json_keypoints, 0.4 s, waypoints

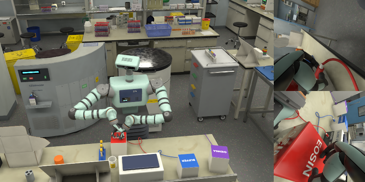R 422 -150 152, 31 -33 -89, 45 88 -17, 18, tips 14 18 90, 14 60 91, 5 36 62. L 319 -127 36, 43 -6 -90, 12 99 0, 3, tips 15 -28 89, 15 -49 92, 6 -38 52. Base. Camera 1919 -198 1427, -86 12 -50, 14 99 -1
{"right": {"points": [384.2, -109.9, 258.8, 413.0, -166.5, 155.2, 430.4, -133.1, 148.8], "thumb": [14.1, 17.5, 90.4], "index": [13.9, 60.1, 90.6], "middle": [5.2, 36.5, 62.4]}, "left": {"points": [267.5, -120.4, 143.9, 320.7, -115.6, 35.9, 317.9, -138.6, 36.0], "thumb": [15.2, -27.6, 89.3], "index": [15.3, -48.7, 91.5], "middle": [5.5, -38.0, 52.4]}, "base": [0.0, 0.0, 0.000]}

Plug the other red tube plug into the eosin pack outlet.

{"right": {"points": [384.2, -109.6, 250.4, 411.1, -169.3, 147.7, 429.6, -133.2, 139.9], "thumb": [14.2, 17.4, 90.4], "index": [12.9, 67.2, 95.7], "middle": [5.3, 36.5, 62.4]}, "left": {"points": [273.9, -120.3, 144.8, 326.9, -117.1, 36.7, 324.5, -137.0, 36.8], "thumb": [18.2, -48.3, 77.8], "index": [20.0, -27.7, 75.5], "middle": [5.5, -38.1, 52.3]}, "base": [0.1, -0.2, 0.000]}
